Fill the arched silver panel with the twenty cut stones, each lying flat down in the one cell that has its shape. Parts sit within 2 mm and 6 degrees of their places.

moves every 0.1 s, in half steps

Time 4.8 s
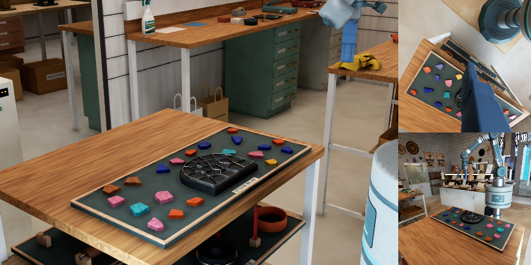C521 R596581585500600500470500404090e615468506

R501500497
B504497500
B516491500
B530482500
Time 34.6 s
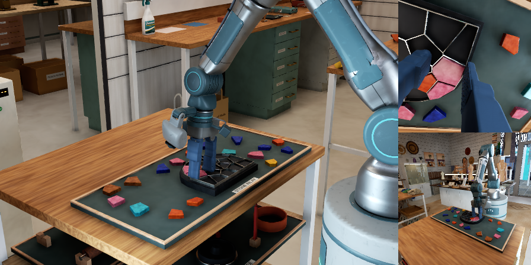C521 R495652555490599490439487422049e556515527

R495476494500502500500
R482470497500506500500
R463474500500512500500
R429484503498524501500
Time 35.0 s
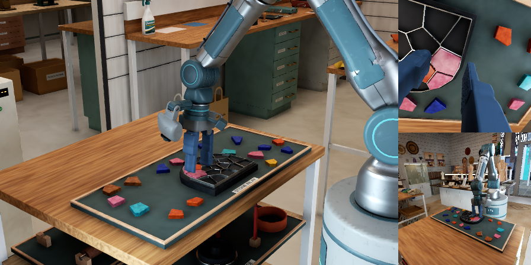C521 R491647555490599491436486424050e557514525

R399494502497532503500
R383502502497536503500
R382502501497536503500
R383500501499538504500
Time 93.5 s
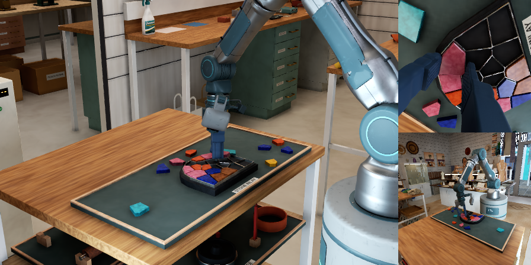C521 R510652588499599485507485401035e560521545

hold
hold
R502502496500500500510
R502502496500500500505
hold
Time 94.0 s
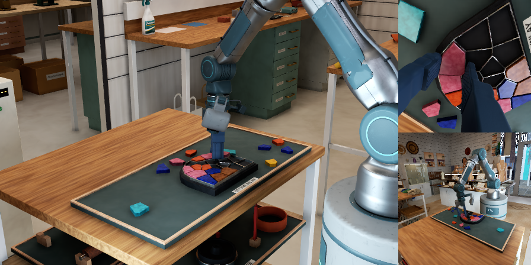C521 R511653588499599486507486401041e560521545

hold
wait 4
R502500496
R502498494
R502486492
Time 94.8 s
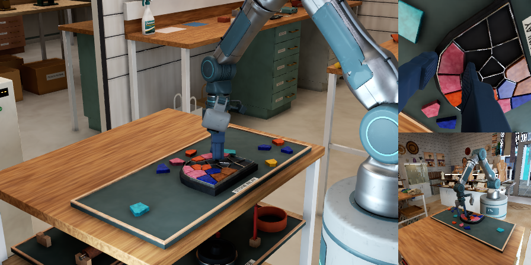C521 R511653588499599485507486401041e560521545

R504476494500498500497
R522468499500494500500
R548468502498490500500
R590478500496482498500
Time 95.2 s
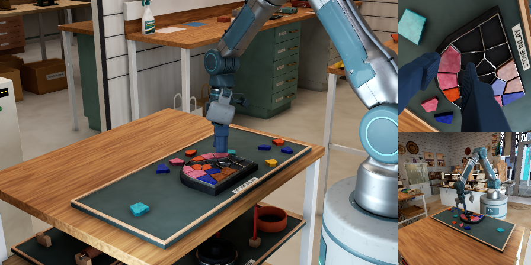C521 R515647588500599485511485402038e564518543

R622492498494474498500
R639500498492468497500
R636504496492468497500
R617518498495474497500
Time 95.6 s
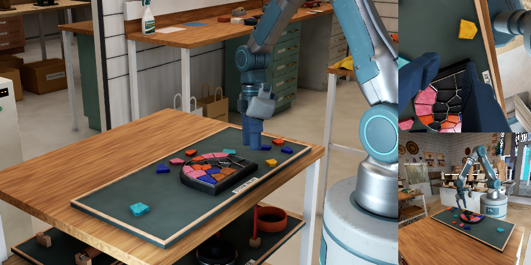C521 R540646588504598481530481407038e576513543

R588532496497480497500
R551528497497488497500
hold
hold
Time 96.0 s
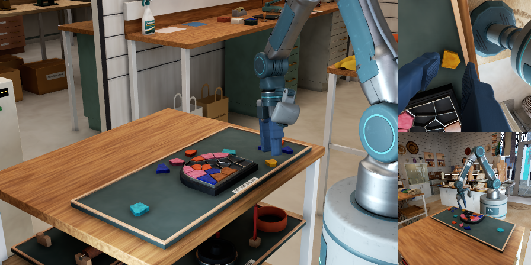C521 R552651588507598479539478410038e579513546

hold
R503520499
R503536499
R501540498500498500500
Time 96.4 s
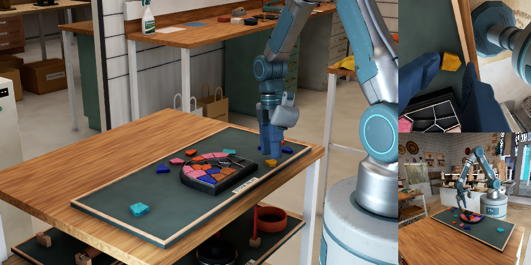C521 R552653588507598479538478410038e578515548

R501528498
R502520494
R501512496
hold
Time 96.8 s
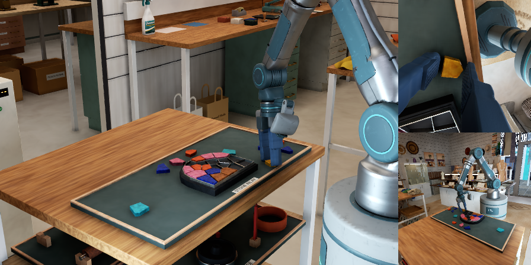C521 R552658588508598479539478411037e576517550

hold
R501502498500500500481
hold
hold
hold
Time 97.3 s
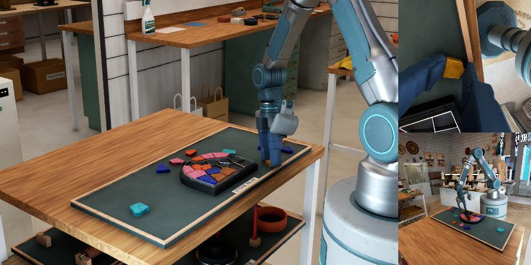C521 R552659588508598479539478411029e576517550

hold
hold
R503478497
R499454496502504501500
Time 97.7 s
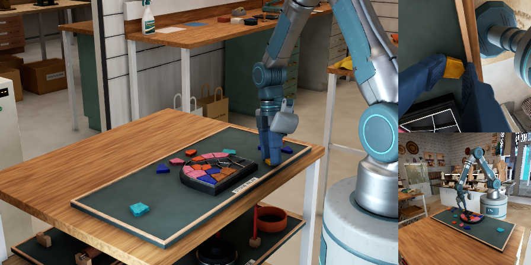C521 R552656588508598479539478411029e577517550

R479442492502518501500
R454448486500538500500
R411468483498570499500
R378488476498596500500
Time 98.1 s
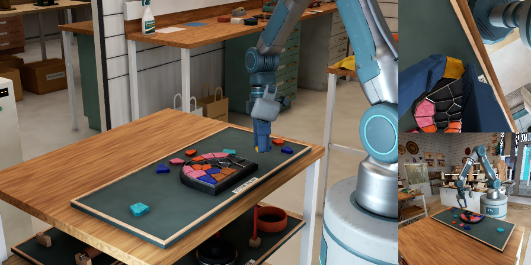C521 R540647586501598478505478402029e577513543

R360502472498610500500
R358502470500614502500
R360502472501616504500
R363502474501612506500
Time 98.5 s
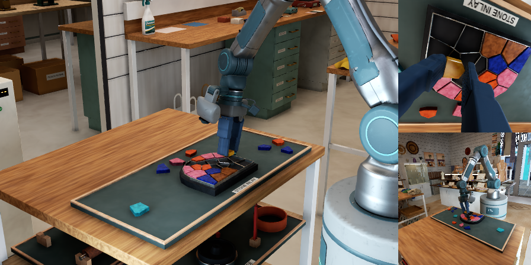C521 R511647580486598484434479428029e568514540

R385508479500594506500
R413514484501572506500
R452512491501540503500
R483506495501516503500
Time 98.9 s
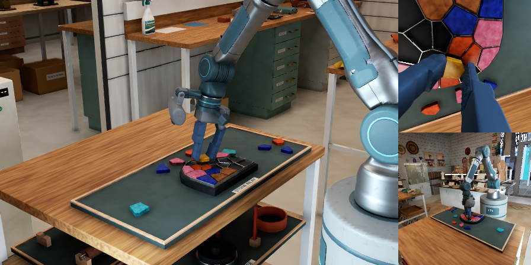C521 R495649578479597491410477462029e561516537

hold
hold
hold
R501508496
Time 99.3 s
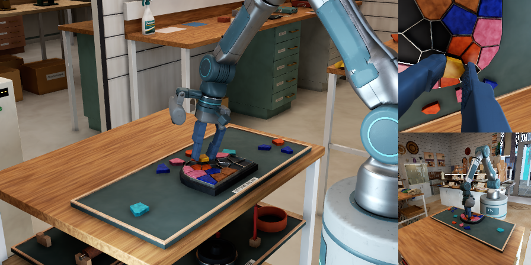C521 R495649578478597492410476463029e561516537

R503514497
R503514497
R503510499
R501506498
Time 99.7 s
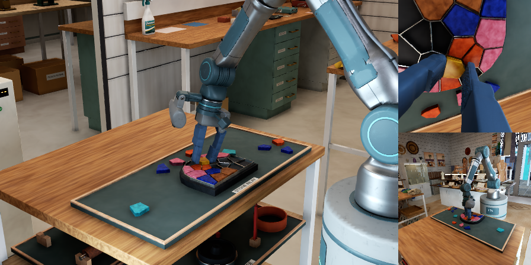C521 R496651578478597492410477463029e560517538

R501504498
hold
R501502496
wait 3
R503500497500500500510
R503500497500500500506
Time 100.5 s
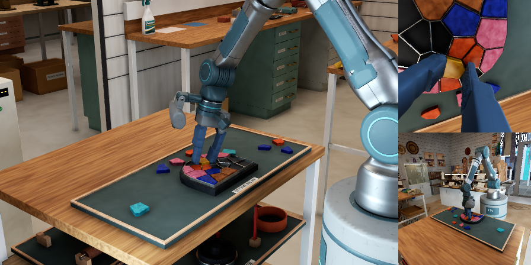C521 R496652578478597492410477463029e560518538

hold
hold
hold
hold
R497488497
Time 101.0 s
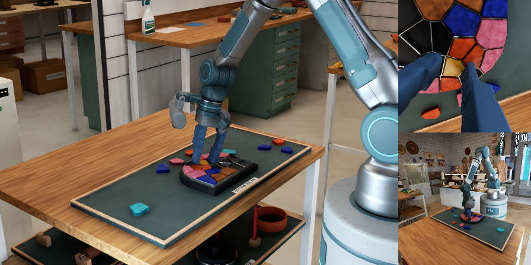C521 R496652578478597492410477463035e560518538

R492476497502498501506
R485470506503492499500
R474476519502480494500
R445486539503464491500
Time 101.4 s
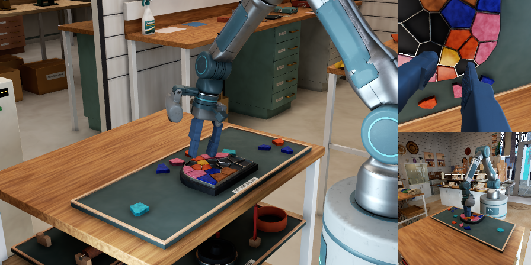C521 R493647580480598491412478457041e560517537

R424500551507452488500
R424524546507454490500
R444538535507466493500
R471532518504480498500
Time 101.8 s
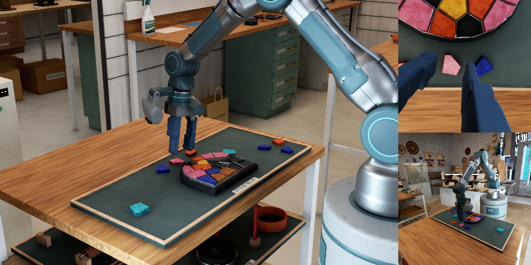C521 R478650589490599491428487432041e548530544

hold
R503500497501500501500
hold
hold
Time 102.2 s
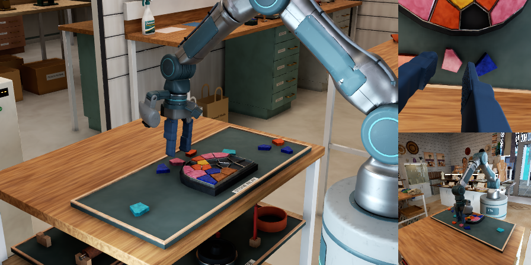C521 R477651590491599492430487430041e546531544

hold
R503518497
R504532496
R504538496
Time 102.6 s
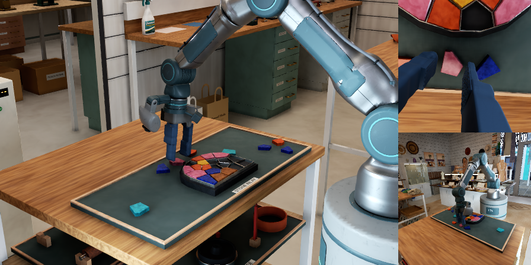C521 R477656590491599491430487430041e545533545

R501530496
R501520496
R503512497
hold
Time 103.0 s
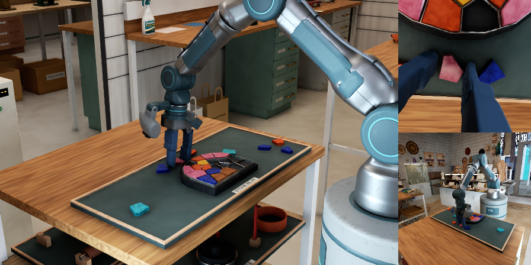C521 R477659590491599492430487430041e544535546

hold
R500500497501502501480
hold
R501500496500500500500
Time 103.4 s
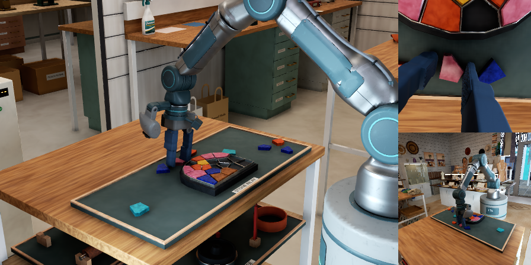C521 R477659590490599492430487430041e544535546

R503502497
hold
hold
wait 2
R503478497
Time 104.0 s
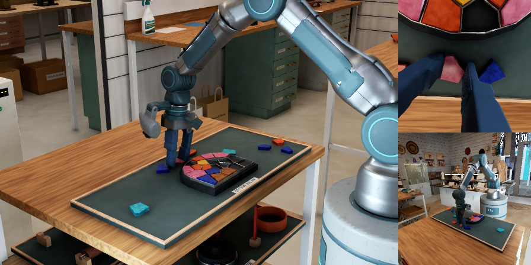C521 R477659590491599492430487430032e544535546

R506454497
R520440494501506501500
R541448486500512500500
R573468479499520501500
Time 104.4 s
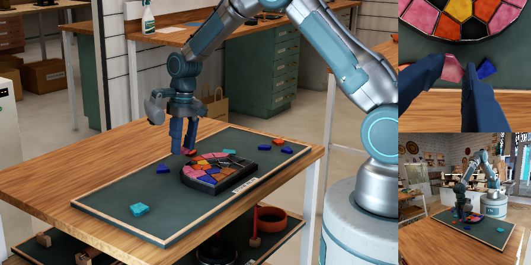C521 R481650589490599493427487433032e549528543

R599486474499528502500
R616498472500532500500
R614502470498532499500
R596510474498526499500
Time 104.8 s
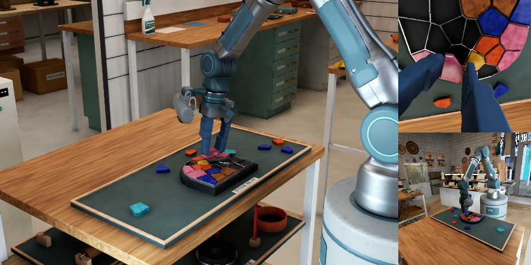C521 R505648584487599494414486452032e562517538

R572516480498520499500
R539512488
R516504494501504498500
hold
